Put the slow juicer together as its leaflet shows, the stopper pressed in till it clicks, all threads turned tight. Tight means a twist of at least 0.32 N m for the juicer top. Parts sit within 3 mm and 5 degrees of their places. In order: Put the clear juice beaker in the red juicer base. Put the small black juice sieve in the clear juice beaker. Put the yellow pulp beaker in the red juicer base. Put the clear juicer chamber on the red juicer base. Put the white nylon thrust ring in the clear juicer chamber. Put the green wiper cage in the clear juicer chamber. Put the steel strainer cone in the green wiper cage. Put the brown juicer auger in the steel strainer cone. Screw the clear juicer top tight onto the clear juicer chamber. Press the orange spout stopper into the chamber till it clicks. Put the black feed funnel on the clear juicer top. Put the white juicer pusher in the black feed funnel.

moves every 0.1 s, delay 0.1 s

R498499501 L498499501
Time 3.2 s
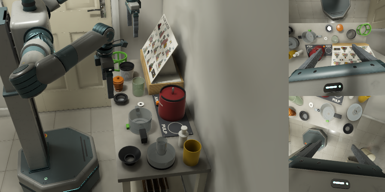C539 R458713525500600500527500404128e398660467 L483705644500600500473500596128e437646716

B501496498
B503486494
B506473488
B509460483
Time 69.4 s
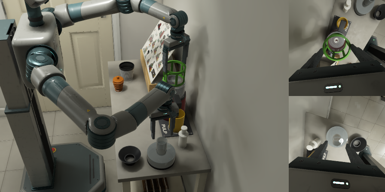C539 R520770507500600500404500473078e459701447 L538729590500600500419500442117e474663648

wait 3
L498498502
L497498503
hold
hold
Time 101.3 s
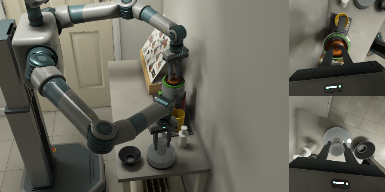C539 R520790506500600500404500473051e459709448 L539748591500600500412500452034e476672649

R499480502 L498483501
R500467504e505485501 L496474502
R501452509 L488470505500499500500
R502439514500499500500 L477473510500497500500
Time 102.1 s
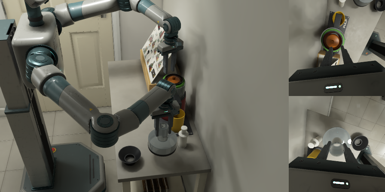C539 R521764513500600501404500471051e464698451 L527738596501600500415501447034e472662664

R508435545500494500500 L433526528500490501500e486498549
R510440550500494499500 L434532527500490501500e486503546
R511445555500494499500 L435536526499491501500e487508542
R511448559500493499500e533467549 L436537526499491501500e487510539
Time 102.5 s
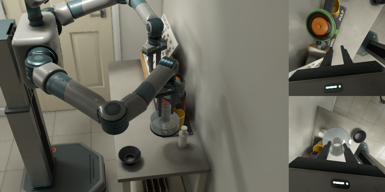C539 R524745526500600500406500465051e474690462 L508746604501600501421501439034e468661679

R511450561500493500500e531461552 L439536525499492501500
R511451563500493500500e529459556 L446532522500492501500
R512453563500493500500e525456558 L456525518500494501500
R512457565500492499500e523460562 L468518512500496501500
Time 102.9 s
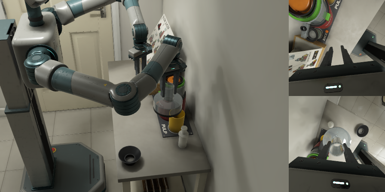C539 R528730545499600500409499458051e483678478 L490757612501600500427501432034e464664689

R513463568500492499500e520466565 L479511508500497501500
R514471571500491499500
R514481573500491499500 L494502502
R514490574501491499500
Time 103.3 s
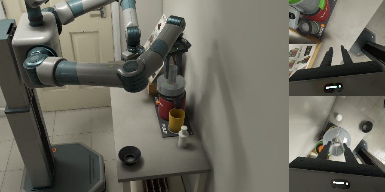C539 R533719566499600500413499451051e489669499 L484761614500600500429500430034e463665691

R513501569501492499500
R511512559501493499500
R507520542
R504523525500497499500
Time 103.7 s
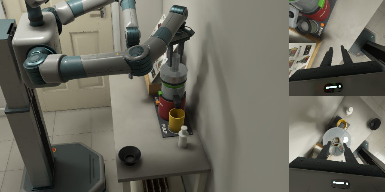C539 R538720586499600500418499443051e492669518 L484761614500600500429500430034e463665691

R501520511
R500515504
R499508501
R499504500
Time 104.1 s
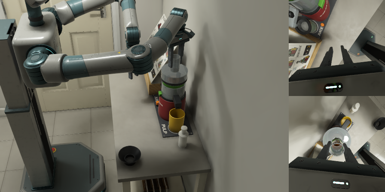C539 R539726591500600500419500442051e493672520 L484761614500600500429500430034e463665691

hold
hold
hold
hold
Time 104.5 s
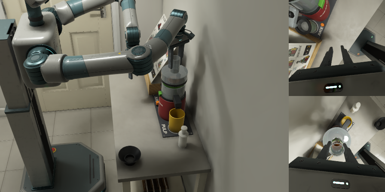C539 R539727591500600500419500442051e493673520 L484761614500600500429500430034e463665691

hold
hold
R498498498 L499500499
hold
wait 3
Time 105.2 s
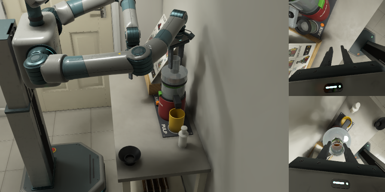C539 R539727591500600500419500442051e493673520 L484762614500600500429500430034e463665691

R498501500
R498504500
R498508500
R498510499
R498511499
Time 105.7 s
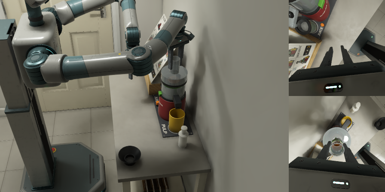C539 R538729591500600500419500442051e493674519 L484762614500600500429500430034e463665691

R498511499
R499510500
R499508500500502500500
R499509501500509500500
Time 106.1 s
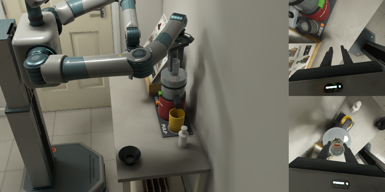C539 R538732590500600501419501442051e493675518 L484761614500600500429500430034e463665691

R499509501499519500500
R500508500499534501500 L501500500
R499502500500547501500
R498501499500560500500
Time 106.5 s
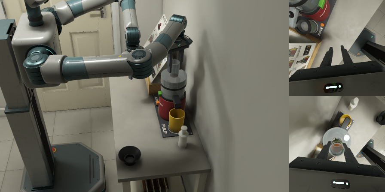C539 R539734591500600500408500461051e493676519 L484762614500600500429500430034e463665691

R498501499500569500500
R498500499500575500500
R498500499500578500500
R498500499500579500500
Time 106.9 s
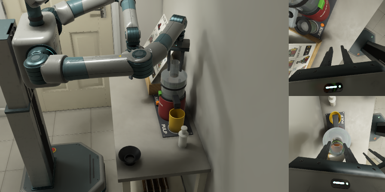C539 R539734591500600500405500531051e493676519 L484762614500600500429500430034e463665691

R498500499500579500500
R498499499500578500500
R498499499500578500500
R498499499500578500500
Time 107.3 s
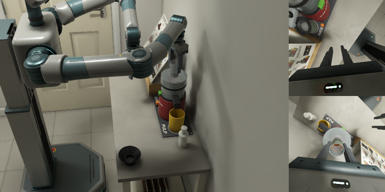C539 R538734591500600500460500592051e493675519 L484762614500600500429500430034e463665691

R498499499500578500500e500495504
R498498500500576500500
R498498500500571500500
R498498500500562500500
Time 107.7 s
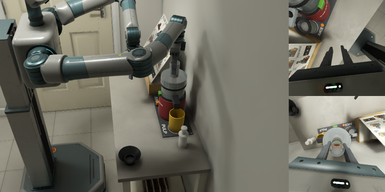C539 R538734591500600500540500592051e493674518 L484762614500600500429500430034e463665691

R498498500500551500500
R498498500500540500500
R499498500500532500500
R499498500500525500500
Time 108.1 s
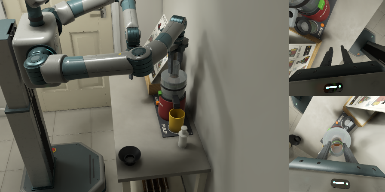C539 R538735591500600500581500558051e493673518 L484762614500600500429500430034e463665691

R499498500500519500500
R498498500500513500500
hold
hold
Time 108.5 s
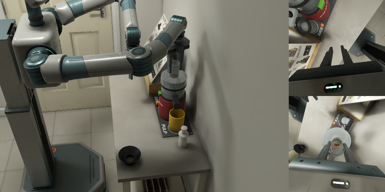C539 R538735591500600500589500545051e493673518 L484761614500600500429500430034e463665691

hold
hold
R499498500500499500500
R499498500500494500500
R499498500500493500500
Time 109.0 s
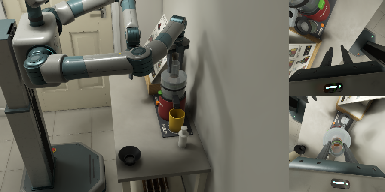C539 R538735591500600500590500544051e493673518 L484762614500600500429500430034e463665691

hold
L503502499499499499500
L508507498498498498500
L519515497496496495500
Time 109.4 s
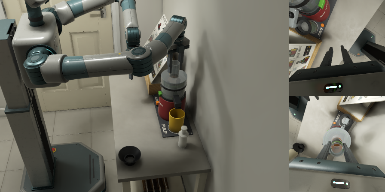C539 R538735591500600500587500549051e493673519 L485762614500600500429500429034e464666691

L530523495494493493500
L542532492491490490500
L551540491490488488500
L557545490489487486500e505542500
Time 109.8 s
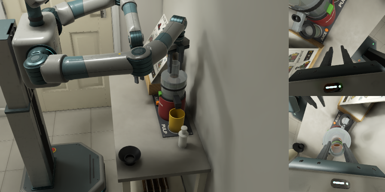C539 R538735591500600500587500549051e493673519 L496771612509599492436500423034e464674692

L559547490489486485500
L555546491490487485500
L547543493492489486500
L533537495494492490500
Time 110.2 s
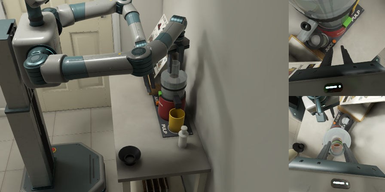C539 R538735591500600500587500549051e493673518 L514785609525596484447500415034e466687691

L520530497496495493500
L510520498
L504513498
hold
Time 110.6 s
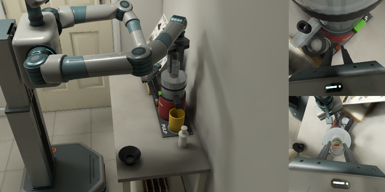C539 R538735591500600500587500549051e493673518 L519794608531594482451499413034e466695691

hold
L499500500
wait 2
L499502500
L499506499e502504495
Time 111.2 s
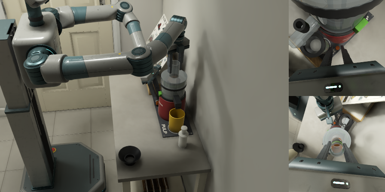C539 R538735591500600500587500549051e493673518 L519794608531593482451500413034e466696690

L499514498e503509492
L499520497
L498523497
L499522499
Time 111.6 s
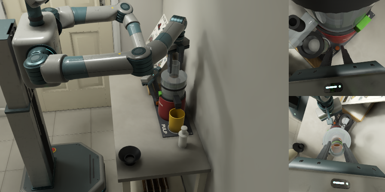C539 R538735591500600500587500549051e493673519 L519799607531593482451500413034e467699689

L499517500
L499513500
L499507500
hold
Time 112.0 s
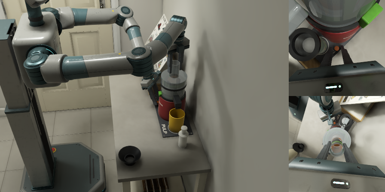C539 R538735591500600500587500549051e493673518 L519805607531593482451500413034e466703688

hold
L498500500500500500466
hold
hold
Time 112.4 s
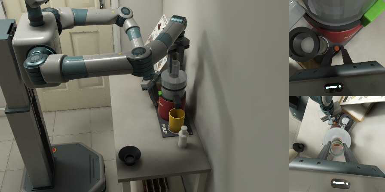C539 R538735591500600500587500549051e493673518 L519805607531593482451500413019e466703688

hold
L499498500
L499494500
L499488500
R499498501 L499476499
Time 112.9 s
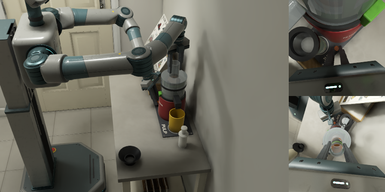C539 R538735591500600500587500549051e493673518 L519804607531593482451500413019e466702688

L499464500e502476502
L499449501500502500500e500465507
L499438503500504500500e498457510
Re500500504 L498431507500508500500e494453515
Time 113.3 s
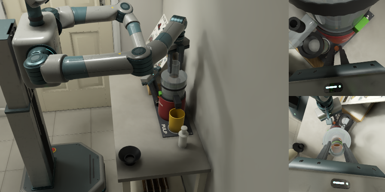C539 R539735591500600500587500549051e493673519 L519791607531593482450500414019e466693691

L497429511500512500500e490453519
L498433516500517500500
L501437519500521500500
L505444520500524500500
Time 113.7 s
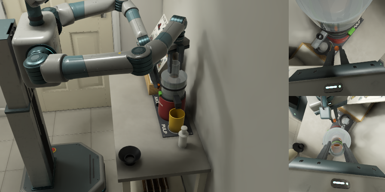C539 R539735591500600500587500549051e493672519 L519770612528593477437500422019e462679698

L509449518500525500500
L513452515500526500500
L516455512500526500500
L520458509500526500500
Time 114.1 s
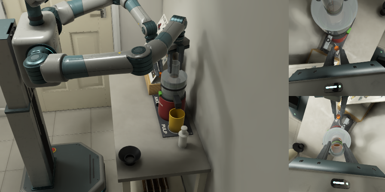C539 R539735591500600500587500549051e493672519 L523755617521593471419500442019e458673703

L521461507500526500500
L522466504500526500500
L521472502500525500500
L519483500500521499500
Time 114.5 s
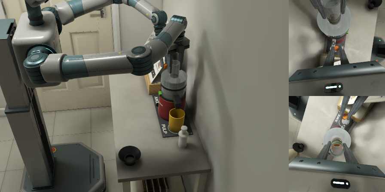C539 R539735591500600500587500549051e493672519 L530745619511593466406499466019e460673700

L515494500500517499500
L510505499500511499500
L505511500
L501512500500503500500
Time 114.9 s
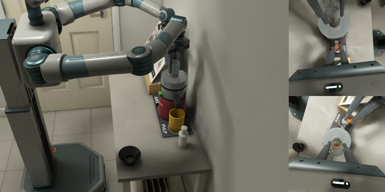C539 R539735591500600500587500549051e493672519 L534744619507593465402500481019e463675696

L499509500
L499505500
hold
hold
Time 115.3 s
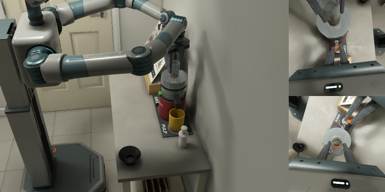C539 R539735591500600500587500549051e493672519 L534747619506593465402500482019e463677696

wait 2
L499503498
L500507495
L501514491
L502518487
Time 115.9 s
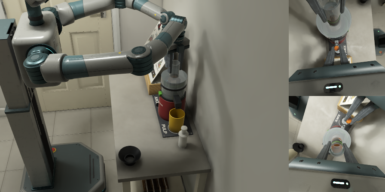C539 R539735591500600500587500549051e493672519 L534748618506593465402500482019e464678695

L502519487
L501517488
L500514492
L499512495
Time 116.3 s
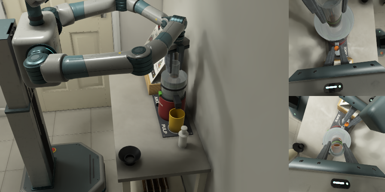C539 R539735591500600500587500549051e493672519 L535754614506593465402500482019e466681692

L499510498
L499509499
L499508500
L499508500e502505496
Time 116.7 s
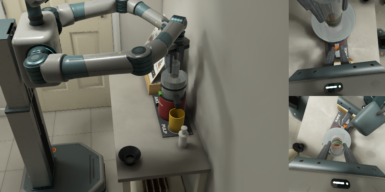C539 R539735591500600500587500549051e493672519 L536758613506593465402500482019e466683691

L499508500e502505496
L499507500e502505496
Le503504495
hold
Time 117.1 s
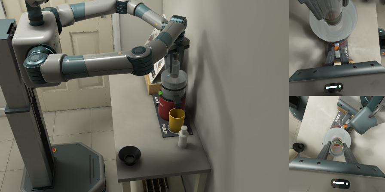C539 R539735591500600500587500549051e493672519 L536760613506593465402500482019e466684691

hold
hold
L498503500
hold
hold
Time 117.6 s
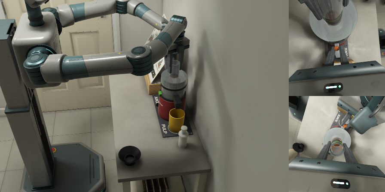C539 R539735591500600500587500549051e493673519 L536760613506593464402500482019e466684691

L498506500
L498509500
L498512500
L498514500
L498515500
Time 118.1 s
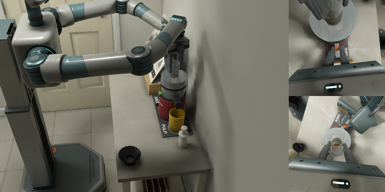C539 R538734591500600500587500549051e493673519 L536760613507593464402500482019e466684691

L498516500
hold
hold
L499511500
L499507500
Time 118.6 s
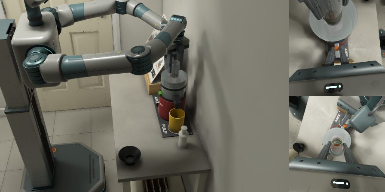C539 R538734591500600499587500549051e493673520 L536760613507593463402500482019e466685691

L499503500
L498500500
L498497500
L498496500
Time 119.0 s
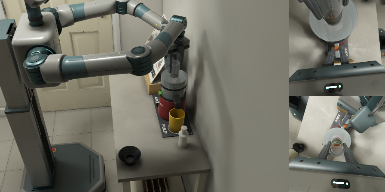C539 R539735591500600500587500549051e493673519 L536760613507593464402500482019e466684691

hold
hold
L498496500
hold
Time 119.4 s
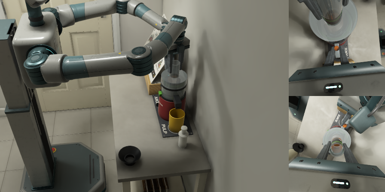C539 R539734591500600500587500549051e493673519 L536760613506593465402500482019e466684691

R498499500
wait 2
L499498499
R498499500499500500521 L499500499500500500515
hold
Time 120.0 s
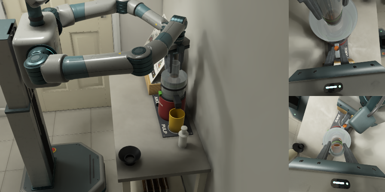C539 R539734591500600500587500549071e493673519 L536760613507593465402500482033e466683691

hold
hold
L499500500
R499495499 L498495500
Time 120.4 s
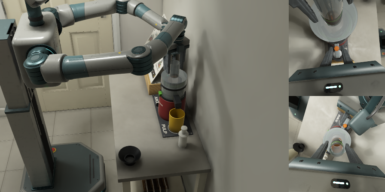C539 R539734591500600500587501549072e493673519 L536760613506593465402500482034e466684691

R499488499 L498488500
R498475500 L497478501
R498464500 L493472502501500500500
R498457499 L480473505504500501500
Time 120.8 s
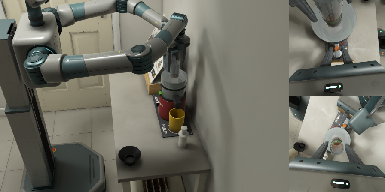C539 R539729591500600500587500549072e492669520 L535755613507593465402500482034e466681692

R497456497500499500500 L465479509508500502538
R493463491500495500500 L448488514512500502500e489471514
R488473484500490500500 L435497518516500503540
R482485474500485499500 L427502520517500504540
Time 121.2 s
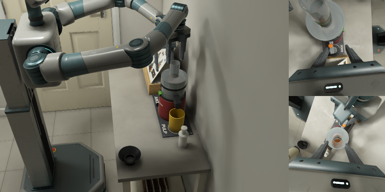C539 R537717589500600500585500553072e491663519 L522751617505597475402500481086e462672696

R478495466500481500500 L425505521518500504540
R474504461500477500500 L430506520517500504516
R473512458500475500500 L439506517515500504500
R471520458500474500500 L453504513512500503500e497486499
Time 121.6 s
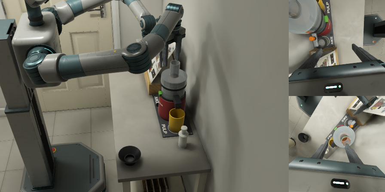C539 R530717579501600500571500570072e489664505 L501752623502600493402501481128e458665700

R471526457500474501500 L467503509508500502500e499490497
R471532457500475501500 L480501506
R471535457500475501508
R471538457500474501500 L495500501501500501500
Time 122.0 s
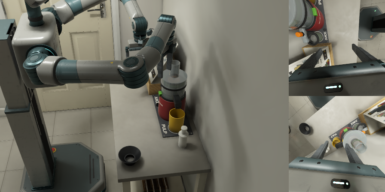C539 R522726565501600500549500587074e486670489 L493753626501600500402501481128e457662700

R470539457500474501525
R470539457500474501500
R470539457500474500519
R470539458500474500500 L499499500
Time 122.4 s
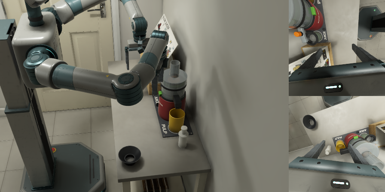C539 R513739552500600500523500597118e480678474 L493753626500600500402500481128e458662700

R471539458500475500510
R471539458500475500500
R471539457499475501500
R471539457499474501500
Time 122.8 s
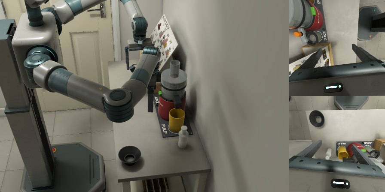C539 R504751539501600500496500600128e472686460 L493753626500600500402500481128e458662700

R470539458499474501500
R470539458500474500500
R471539458500475500500
R471539458500475500500
